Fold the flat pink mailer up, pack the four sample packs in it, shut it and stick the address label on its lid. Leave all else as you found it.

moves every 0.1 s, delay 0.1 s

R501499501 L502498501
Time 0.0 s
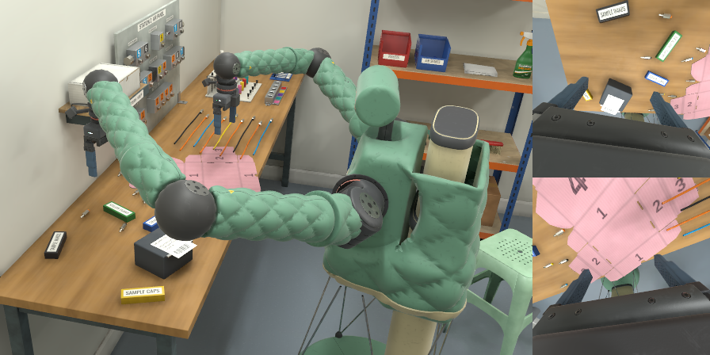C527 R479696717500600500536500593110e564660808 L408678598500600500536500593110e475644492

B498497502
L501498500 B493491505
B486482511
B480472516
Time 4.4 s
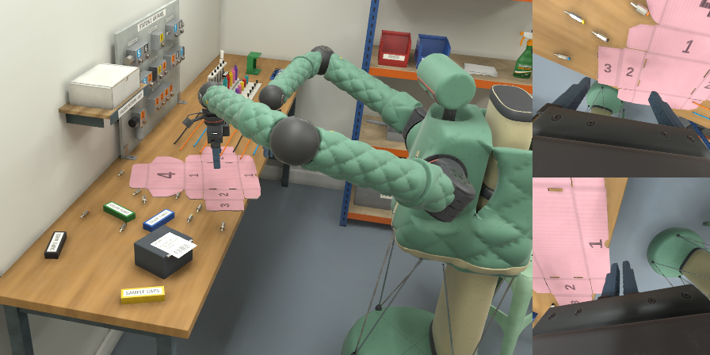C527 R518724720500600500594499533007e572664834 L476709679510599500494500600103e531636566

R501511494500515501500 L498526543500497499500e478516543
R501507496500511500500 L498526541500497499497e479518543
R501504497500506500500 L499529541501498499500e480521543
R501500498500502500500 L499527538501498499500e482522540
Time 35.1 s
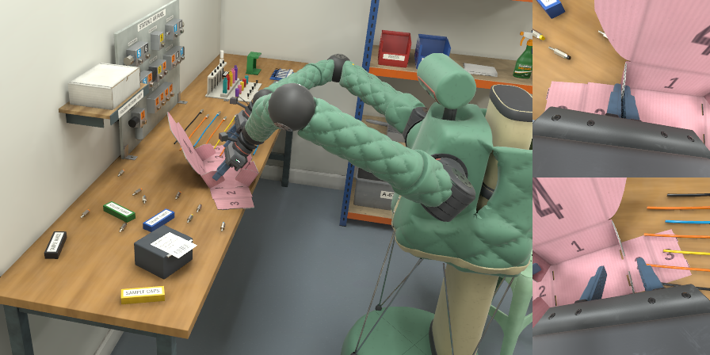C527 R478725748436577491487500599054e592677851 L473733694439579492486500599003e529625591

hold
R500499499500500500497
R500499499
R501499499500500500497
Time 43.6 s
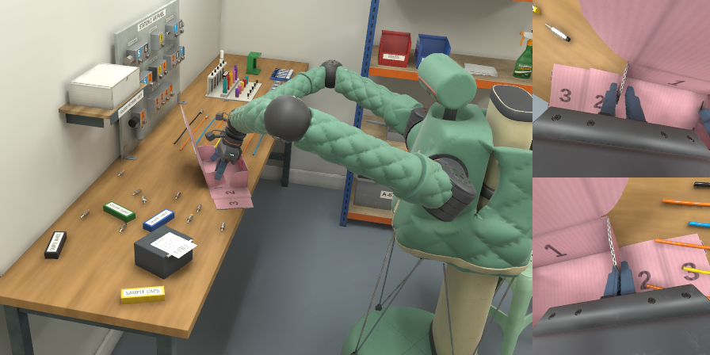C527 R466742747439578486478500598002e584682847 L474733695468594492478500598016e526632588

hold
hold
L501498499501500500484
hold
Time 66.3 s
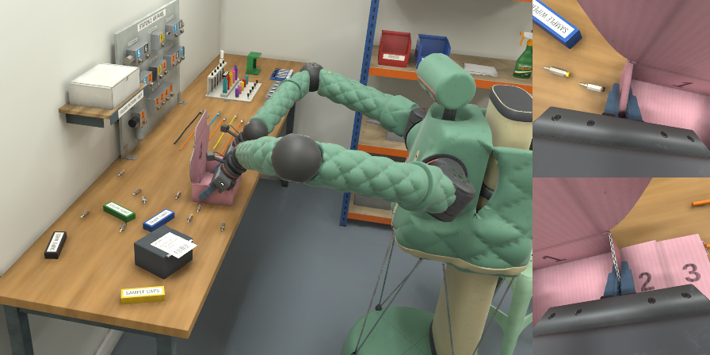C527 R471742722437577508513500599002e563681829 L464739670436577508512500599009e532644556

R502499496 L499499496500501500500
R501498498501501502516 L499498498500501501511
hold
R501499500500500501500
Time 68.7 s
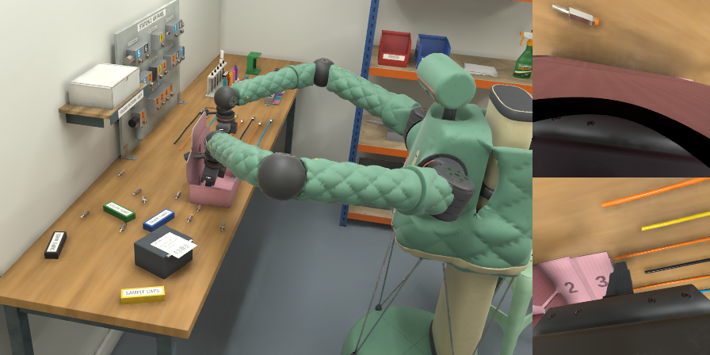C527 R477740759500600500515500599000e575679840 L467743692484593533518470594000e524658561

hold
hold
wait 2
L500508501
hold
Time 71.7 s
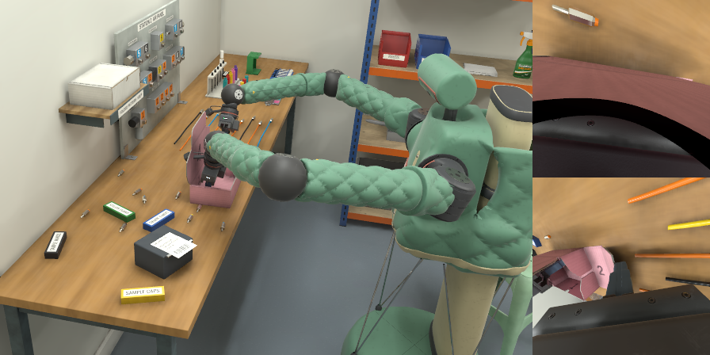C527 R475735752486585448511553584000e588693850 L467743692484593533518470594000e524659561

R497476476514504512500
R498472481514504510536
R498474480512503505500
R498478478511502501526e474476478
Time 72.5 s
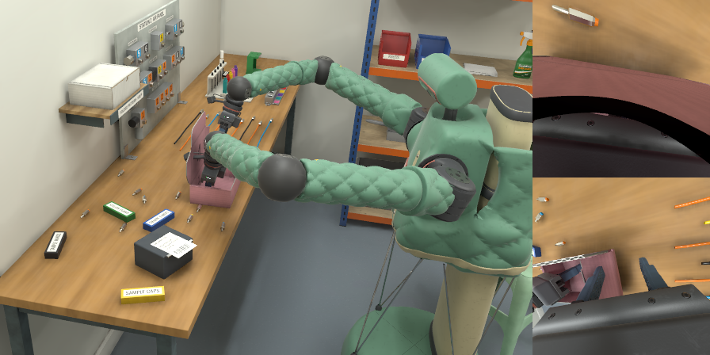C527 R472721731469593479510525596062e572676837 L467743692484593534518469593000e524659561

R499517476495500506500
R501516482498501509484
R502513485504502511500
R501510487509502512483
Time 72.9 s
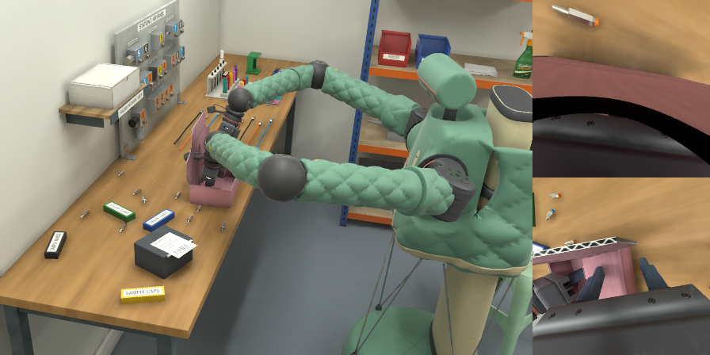C527 R471727720462589474509531595061e569681835 L467743692484593534518469593000e524659561

R500512491512503512500
R500517497514505512500e485496484
R500521499515505511500
R500519501514504509490
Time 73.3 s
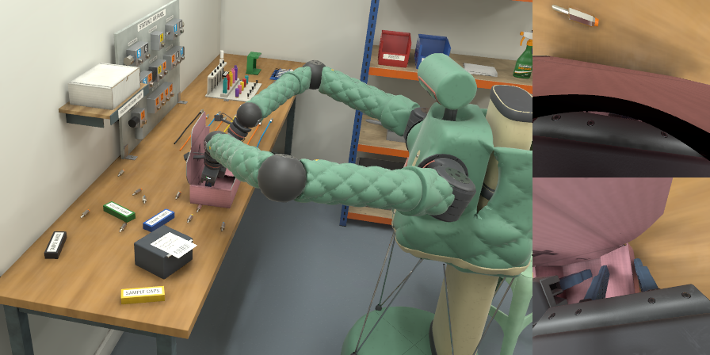C527 R470733716445583491510517598045e564679830 L467743692484593534518469593000e524659561

R501513504511504507500
R501509506508503505490
R501502509504501502483
R501501509
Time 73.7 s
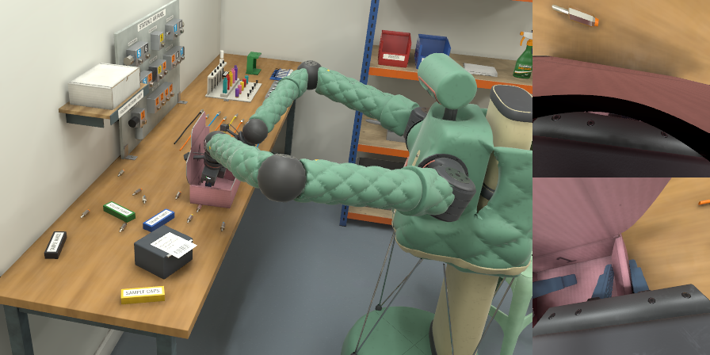C527 R471739718436577508514501599027e560678826 L467743692484593534518469593000e524659561

R501501508501501499490
R501502506502501499490
R500502504502500499491
R500503503502500499492
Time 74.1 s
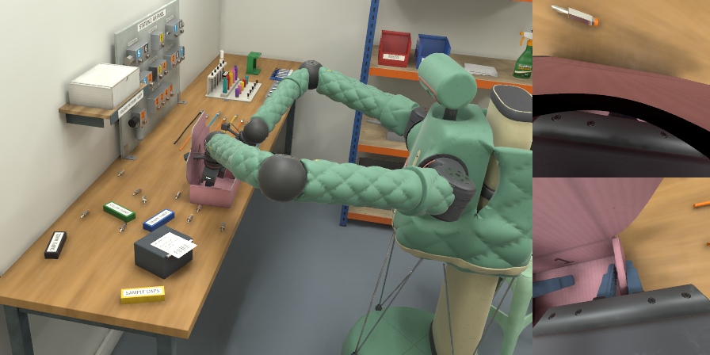C527 R471738719436576508514502599016e561678827 L467743692484593534518469593000e524659561

R500503503502500499493
R500502501501500499495
R500502501501500499495
hold
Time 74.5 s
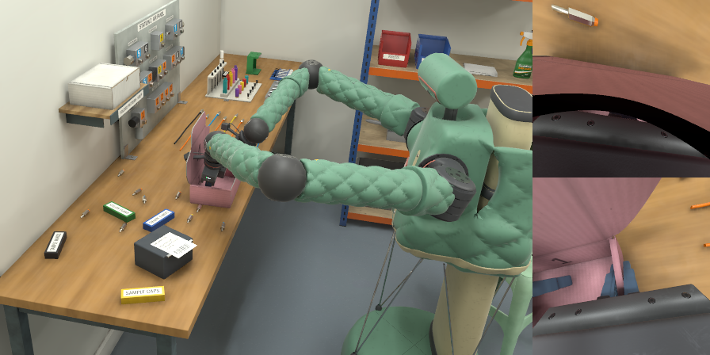C527 R471738720436576509514500599009e561678827 L467743692484593534518469593000e524659561

hold
R500507501500500500507
R500511501
R500516501
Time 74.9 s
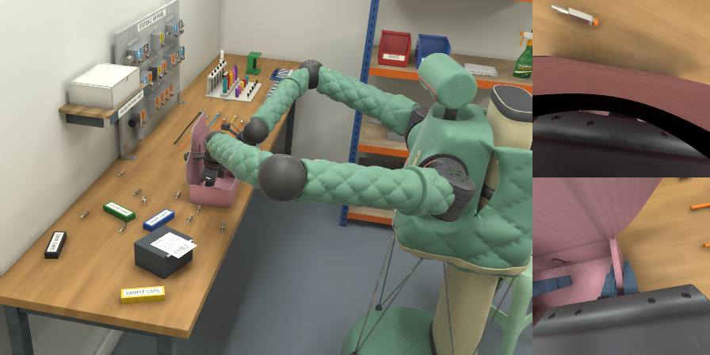C527 R471738720436576510514500599009e561678827 L467743692484593534518469593000e524659561

R500518501500500500507
R500517501
R499517501500500502510
R498518501500500503505
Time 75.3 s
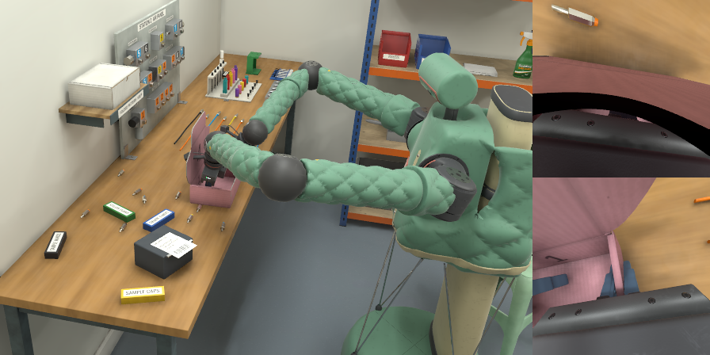C527 R471741720439578509514500599019e560679826 L467743692484593534518469593000e524659561

R498519501
hold
hold
hold
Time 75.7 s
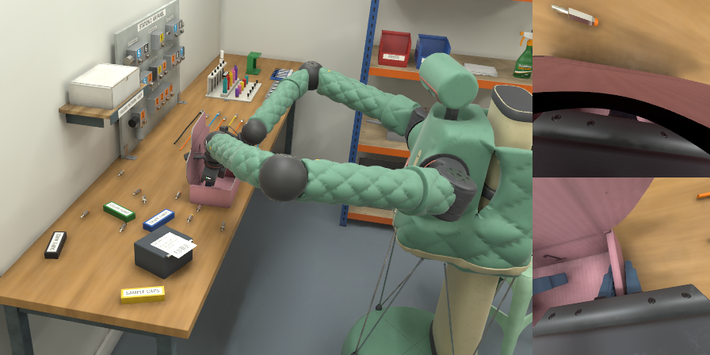C527 R472742720441580508514500599014e560679826 L467743692484593534518469593000e524659561

hold
hold
R497506502502500507507
R498495502502500507509 L501506500
R504487501 L502494500
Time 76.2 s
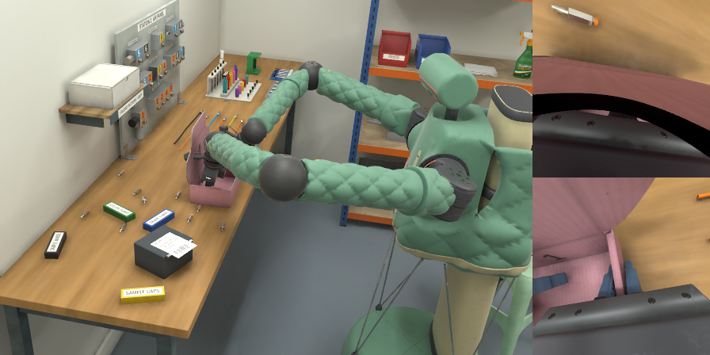C527 R472741720440580509514500599014e560679826 L467743692484593534518469593000e524659561

R513478499500500505507e505490503 L503478500e502491501
R523468498500500502500 L506459499e505483500
R528462498500500499506 L511448497e507481497
R527460502499500494500 L522453489e511483489
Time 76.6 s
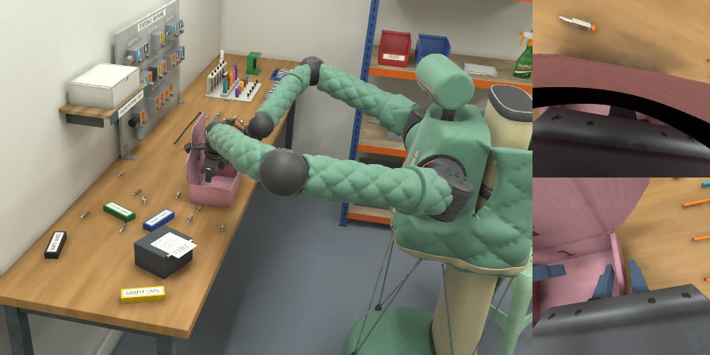C527 R478732720438578509514500599033e563674828 L468732692484593534518469593000e526654560

R523461510498500489500 L528465479499501500510
R520470524496500488500 L520479464499502501507
R519480535495499489500 L506491451499503502509e521507462
R518486542494498490500 L498498445498503502500e522511461
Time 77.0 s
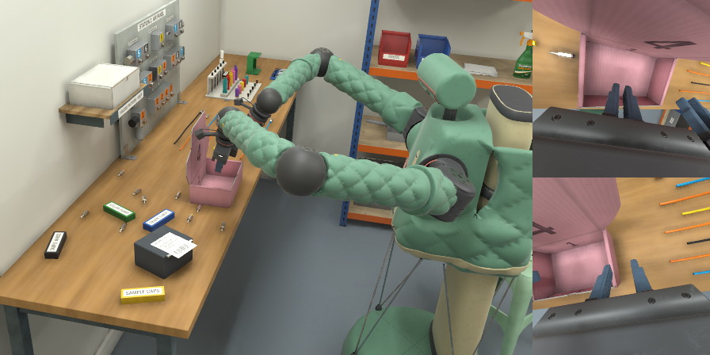C527 R488717727450586505514502599033e571667834 L477719680483593533520470593004e534648549

R518487544494499492497 L496498444498503503500e522513463
R518488545494499492500 L495498443498503503500e523514463
R518488543495499492500 L494498444498503503508e522515467
R518488543495499492500 L488500447498504503500e519515473
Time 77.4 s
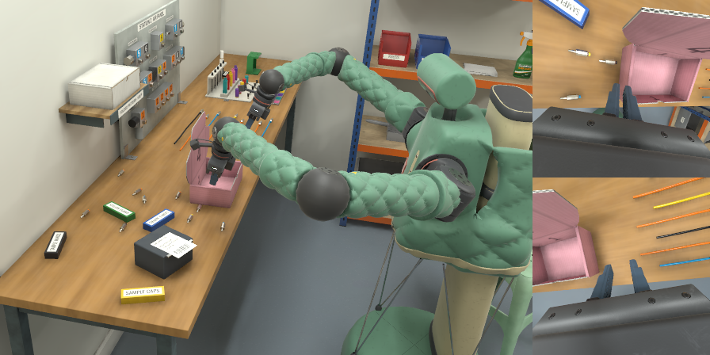C527 R496712746461592495512510599030e590669849 L474718655481593532526474593016e546652530

R517489541495499493500 L478500453497505504508e512513483
R514491535495499494500 L463500466496506505500e498508499
R511493527496499495500 L451500481496507506508e484507513
R505496515 L445500494496508506500e475504524
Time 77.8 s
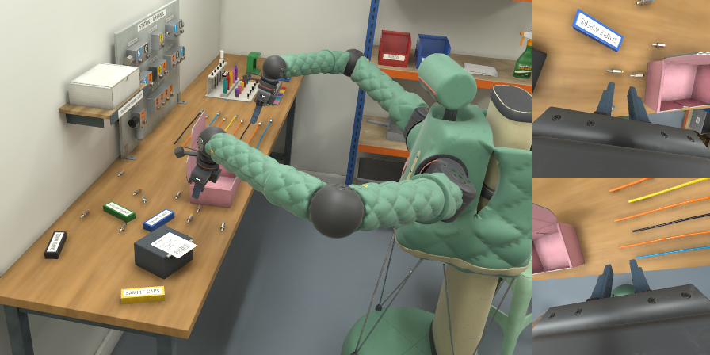C527 R503707762470595488512517598030e607673858 L461718638477593530535479591032e553656521

L443500500496508507507e471503530
L443499502496507507500e470505532
L444499502496507507508e470506534
L445499503496507507500e470507536
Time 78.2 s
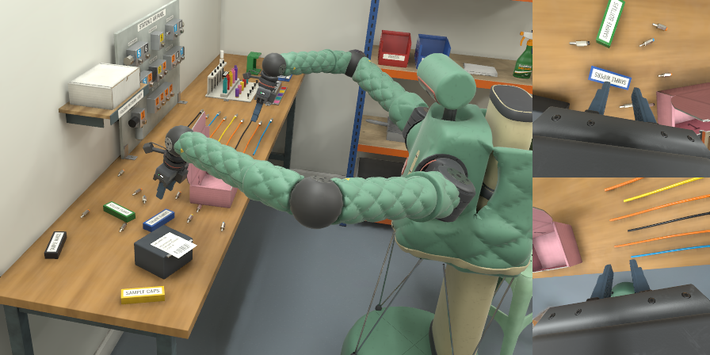C527 R504707765472595487512517598030e609673859 L436718637472592527547488587047e543657531

L446499504497506507506e470509537
L448506506497506507500e471512538
L454514507497506507500
R501499499 L472521506498504504500
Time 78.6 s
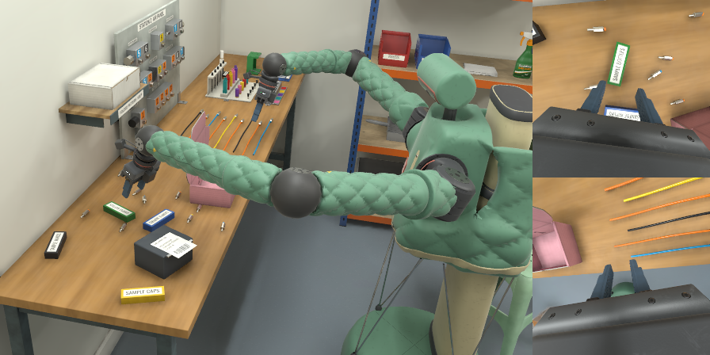C527 R504707765472595487512517598030e610673859 L412721639467591526557497582053e532660545

L489522506
L498514504
L501505502
L501500500500500501500
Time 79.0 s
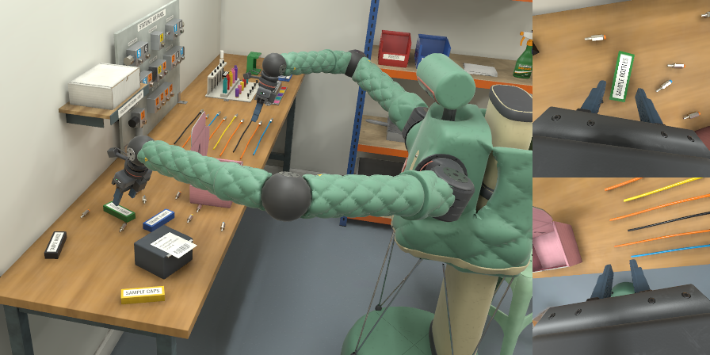C527 R504707765472595487512517598030e610673859 L407729641465590526559500581053e528665551

L501500500
hold
R501499499
hold
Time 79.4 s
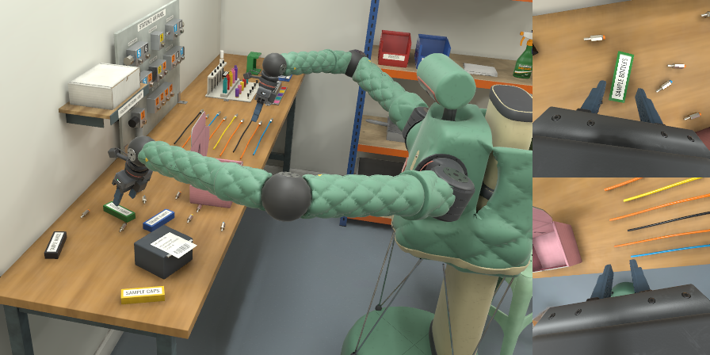C527 R504707765472595487512517598030e610673859 L407729642465590526559500581053e528666551

hold
hold
L502498499
hold
L501498499
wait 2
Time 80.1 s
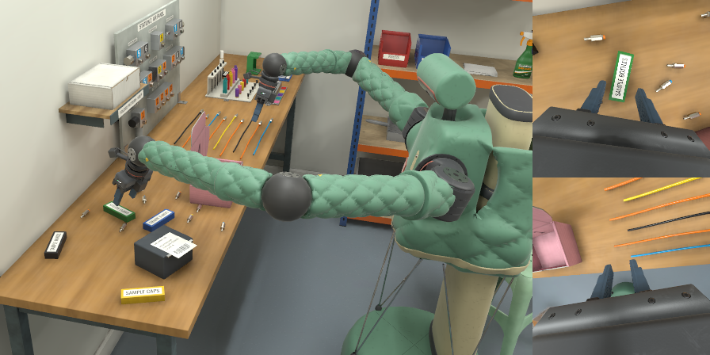C527 R504707765472595487512517598030e610673859 L407729642465590526559500581053e528666551

L497509502e492507512
R501498498 L493520505
L492524505
R501499499 L493521504
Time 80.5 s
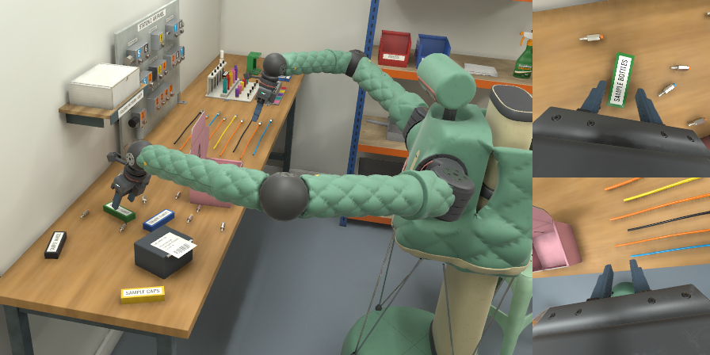C527 R504707765472595487512517598030e610673859 L405735643465590526559500581053e526667553

L494516504
L496512503
L498507501
hold
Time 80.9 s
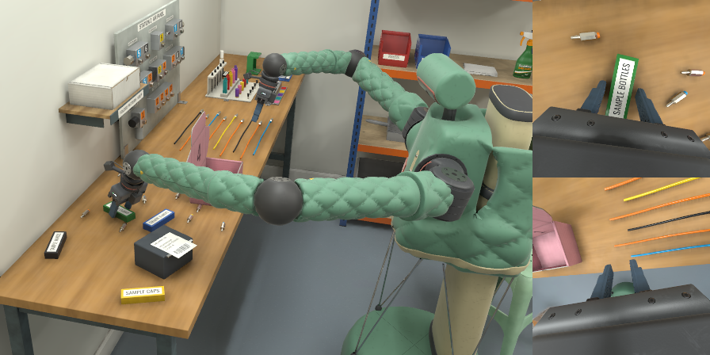C527 R504707765472595487512517598030e610673859 L402742645465590526559500581053e524672556

hold
L501498499500500500480
hold
L501499499
hold
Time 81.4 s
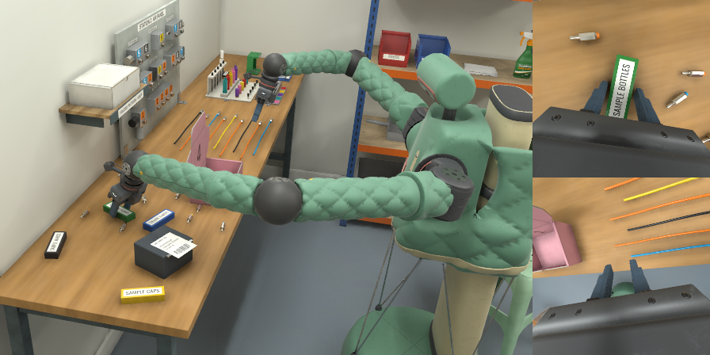C527 R504707765472595487512517598030e610673859 L402742645465590526559500581036e523672557

L501497498
L501486497e497497507
L501472495e499492505
L501458493e501487504
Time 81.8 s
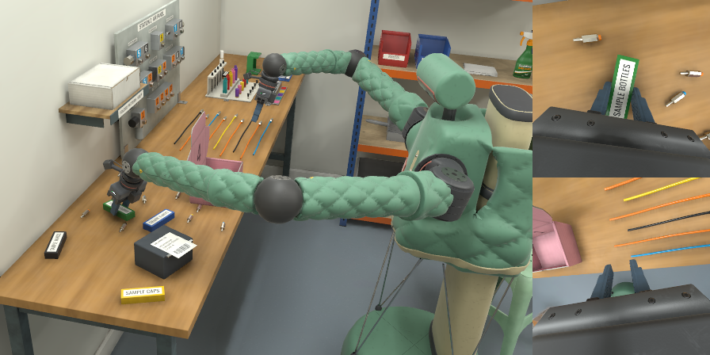C527 R504707765472595487512517598030e610673859 L402739645465590526559500581035e524671557

L504453490500499500500
L517457490500497500500
L532468492500495500500
L543482494500494500500e517485478
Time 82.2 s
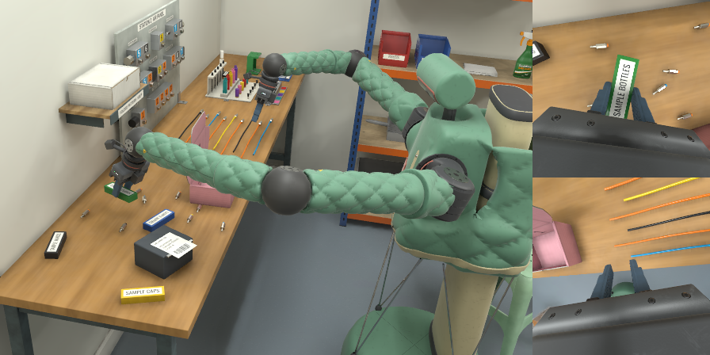C527 R504707765472595487512517598030e610673859 L407721641464590524556500583035e528663552

L550492496500493500500e519487476
L552498496500493500500e519492476
L552500497500492500500e519492478
L553500497500492499500e518492480
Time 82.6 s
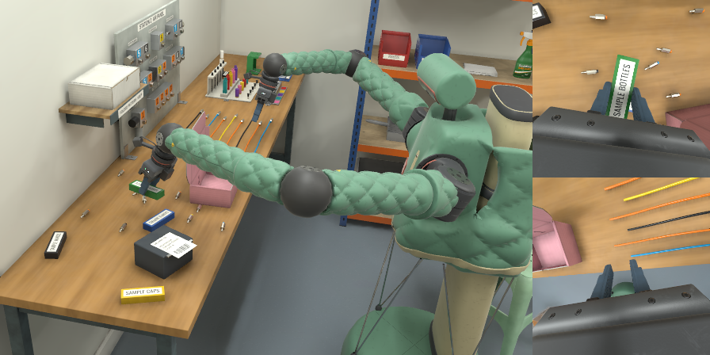C527 R504707765472595487512517598030e610673859 L428718639461590520547501588035e538656539

L553499497500493499500e517494482
L553498497501493499500e517496482
L552499498500492499500e515497485
L552499502500492500500e512496489
